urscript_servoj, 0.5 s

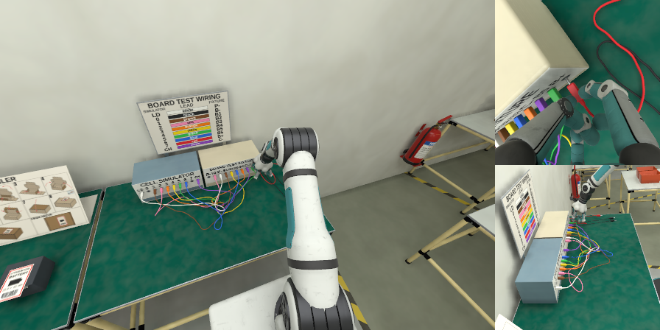R joints 16 54 81 25 20 147, 774 -169 936, 46 2 -89, -89 8 -46, 39, tips 0 28 100, 12 0 144, 16 22 109, -16 22 108, -11 0 143. Torso joints 780. Base. Camera 21 159 1731, 69 -24 -68, -32 -95 0
servoj([0.2836, 0.9500, 1.4099, 0.4341, 0.3546, 2.5590])
rq_move(192)
set_thumb([0.000, 0.028, 0.100])
set_index([0.012, 0.000, 0.144])
set_middle([0.016, 0.022, 0.109])
set_ring([-0.016, 0.022, 0.108])
set_little([-0.011, 0.000, 0.143])
set_torso([0.780])
set_base([0.000, 0.000, 0.0000])

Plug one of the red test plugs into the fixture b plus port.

servoj([0.2844, 0.9542, 1.4106, 0.5205, 0.3215, 2.4832])
rq_move(191)
set_thumb([0.000, 0.029, 0.100])
set_index([-0.001, 0.000, 0.136])
set_little([0.001, -0.001, 0.136])
set_base([0.000, 0.000, 0.0001])
